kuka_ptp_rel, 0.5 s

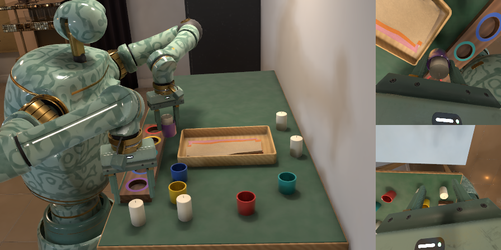R joints 150 77 -116 118 -119 127 -121, 430 -385 967, -1 -1 -100, -91 -42 1, 64. L joints 125 27 -95 130 136 -100 75, 370 74 907, -1 1 -100, -83 -56 0, 49. Torso joints 180. Base. Camera 743 -1031 1467, -24 87 -44, 97 23 -8

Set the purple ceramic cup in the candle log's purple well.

L: PTP_REL {A1 -0.21, A2 -18.42, A3 1.37, A4 -11.02, A5 -0.72, A6 1.97, A7 4.41}
L: GRIP(43.6)
